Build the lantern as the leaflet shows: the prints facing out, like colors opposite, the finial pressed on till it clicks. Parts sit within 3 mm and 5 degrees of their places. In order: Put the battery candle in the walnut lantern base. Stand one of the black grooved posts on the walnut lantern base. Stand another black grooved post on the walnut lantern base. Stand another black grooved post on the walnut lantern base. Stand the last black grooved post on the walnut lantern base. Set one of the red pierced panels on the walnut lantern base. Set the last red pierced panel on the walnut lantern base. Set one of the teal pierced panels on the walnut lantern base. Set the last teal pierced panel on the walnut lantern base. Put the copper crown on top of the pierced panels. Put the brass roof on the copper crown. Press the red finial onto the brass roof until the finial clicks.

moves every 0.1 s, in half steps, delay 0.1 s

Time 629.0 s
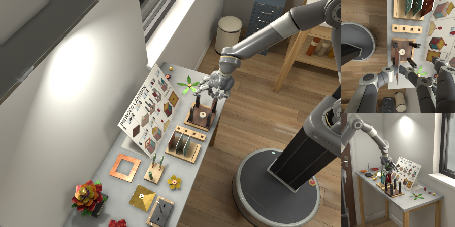C557 R545764445488599505409487539000t500489675i530595677m500508677r470594676e629632433

R500506500
hold
hold
hold
R502510501
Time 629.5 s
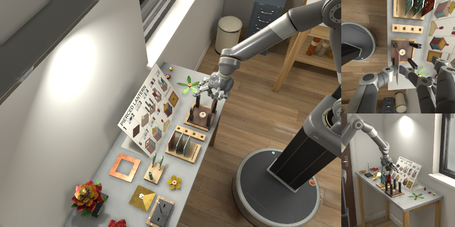C557 R545765446488599505409487539000t500489675i530595677m500508677r470594676e627632433

R502524501
R500546500
R498564499
R501576498
R501574498
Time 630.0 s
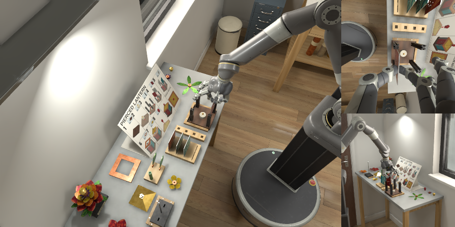C557 R545775446489599505409488539000t500489675i530595677m500508677r470594676e622636435

R501560498
R500546500
R502532501
R501522498
R500512500
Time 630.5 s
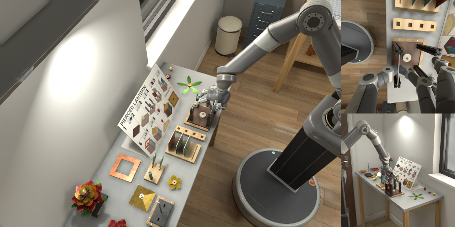C557 R545790446489599505409488539000t500489675i530595677m500508677r470594676e614644437

hold
hold
R501502498t500521489m500465478
R501500498t500507497m500487494
Rt500499500m500501500e504502508
